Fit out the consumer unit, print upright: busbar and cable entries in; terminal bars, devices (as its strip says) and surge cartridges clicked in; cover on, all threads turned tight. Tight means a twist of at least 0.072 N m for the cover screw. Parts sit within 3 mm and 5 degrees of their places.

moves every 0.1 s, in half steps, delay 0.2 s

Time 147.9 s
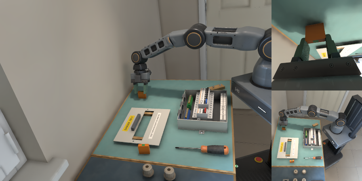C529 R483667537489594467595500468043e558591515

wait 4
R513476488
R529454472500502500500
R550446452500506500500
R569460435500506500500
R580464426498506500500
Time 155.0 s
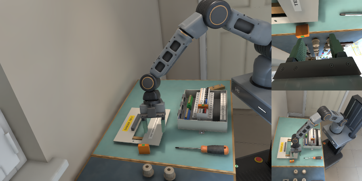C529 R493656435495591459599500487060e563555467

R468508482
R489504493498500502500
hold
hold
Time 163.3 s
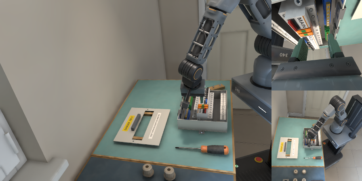C529 R541649473512593535405500532053e584534467

R370530506481500508500
R370530508481500508500
R372532508479498509500
R372532506479498509500
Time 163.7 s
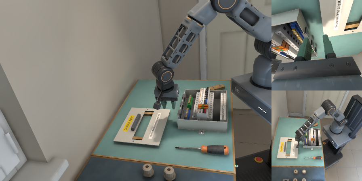C529 R513654475508598520405501533032e569546471

R376532505481498508500
R398528504483498506500
R424522503487498506500
R458512503
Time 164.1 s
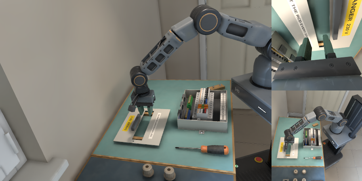C529 R486660476503600506405501532032e556565475

hold
hold
hold
R498526496
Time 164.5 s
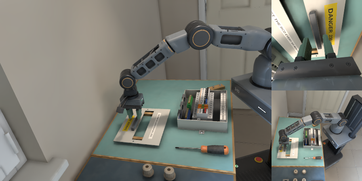C529 R475663477500600500405500531032e552577477

R495546495500500502500
R498538496500500502468
hold
hold
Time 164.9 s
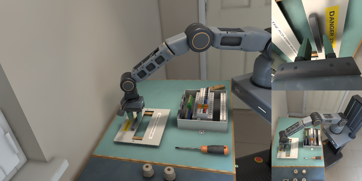C529 R475668476500600500405500531032e551580477

hold
hold
R500500500
hold
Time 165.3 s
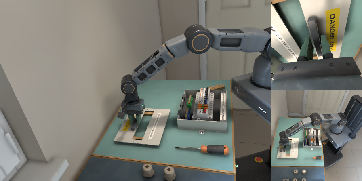C529 R475670476499600500405499531019e551581477

hold
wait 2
R514472502
R535444506
R566426510
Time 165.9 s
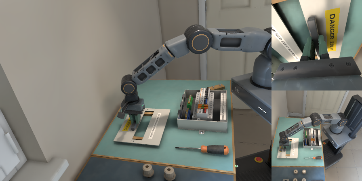C529 R475669476499600500405499531014e551581477

R592428513500498498500
R607432515
R613436516
R613440518
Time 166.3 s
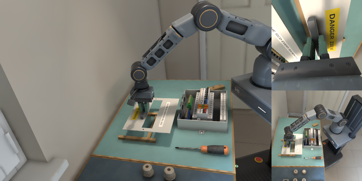C529 R490655478499600500405499530014e559560478

R613440518500498498500
R615442518
R615446516
R615452518500502498500
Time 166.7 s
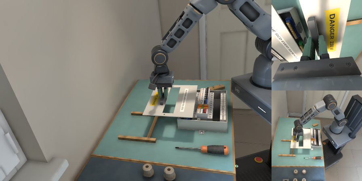C529 R514642482498600500404499529014e577539479

R611458517
R588476513500502498500
R562496511
R531504506
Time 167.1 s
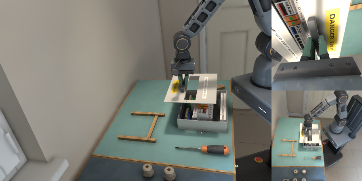C529 R538633485498600500405499530014e598526480

hold
hold
R498500500500502498500
hold
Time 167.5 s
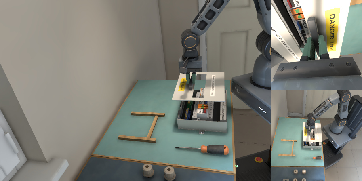C529 R544633486499600500405499530014e605524480

R500498500
hold
B494500500
B488500500
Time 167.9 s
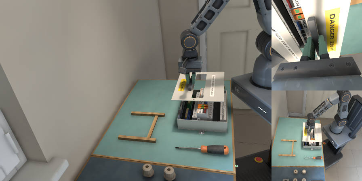C529 R544633486500600500405500531014e604524480

B487500500
R502498500
hold
hold
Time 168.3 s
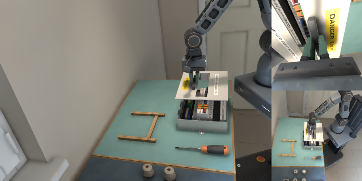C529 R548633487499600500405500531014e608524481

hold
hold
hold
R500518500
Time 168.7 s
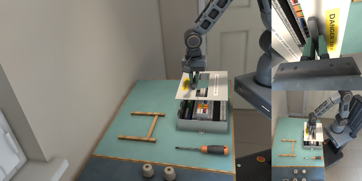C529 R548633487500600500405500531014e608524481

R500538500
R500546500
R500544500
R502544502
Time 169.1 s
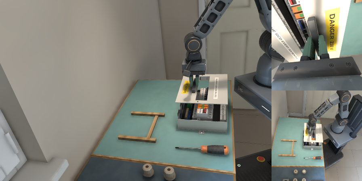C529 R548639487500600500405500531014e605525481

R500546502
R500546500
R502542500502500500500
R502534500
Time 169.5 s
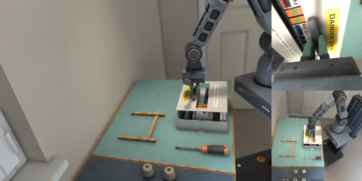C529 R548649487500600500405500531014e597528482

R502526500
R500518500501498506500
R502514500503498510500
R502508500503500508500
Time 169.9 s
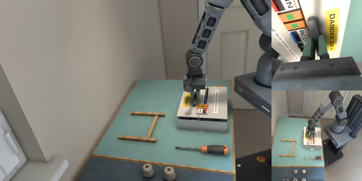C529 R548656487499600501405499531014e590532482

hold
hold
R500502500500500500510
R500502500500500500507
hold
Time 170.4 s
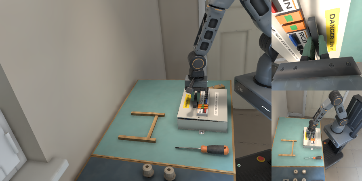C529 R548657487495600502405494530014e590532482

hold
R504502500
hold
hold
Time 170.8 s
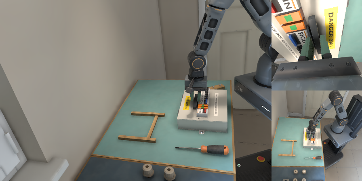C529 R548657487494600502405494530020e590532482

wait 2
R510482513500512500505
R520464530500528500500
R535468554500548498500
R545486571498566496500
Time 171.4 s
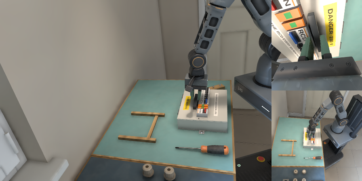C529 R549655489495600502407494536021e591531483

R548500579498576496500
R550506579498576496500
R550510579500576496500
R550512579500578498500
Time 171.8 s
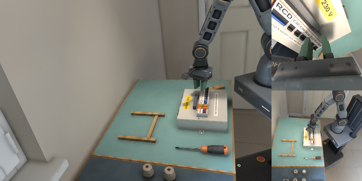C529 R559652504498600502434497575025e598528488

R548516577498576498500
R550522577498576498500
R548530577498576498500
R545536571498572500500
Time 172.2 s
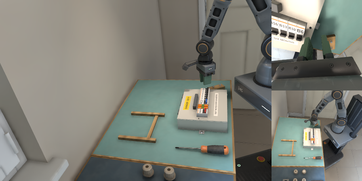C529 R569655520500600501484499599025e601529497

R535542556498556500500
R523544540500538500500
R510530519500518500500
R503512506500506500500
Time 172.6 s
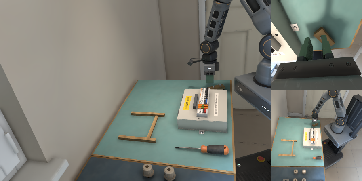C529 R578663533500600498530502595025e600533509

hold
hold
R502524502502500500500
R506544501504502500500
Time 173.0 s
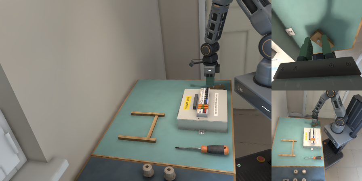C529 R579666535500600499535502593025e599536513

R504534501502502498496
hold
R500500500
hold
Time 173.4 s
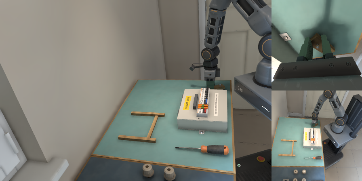C529 R579672535500600500536500593025e595540517

R500500500500500500496
hold
R500500500500500500496
hold
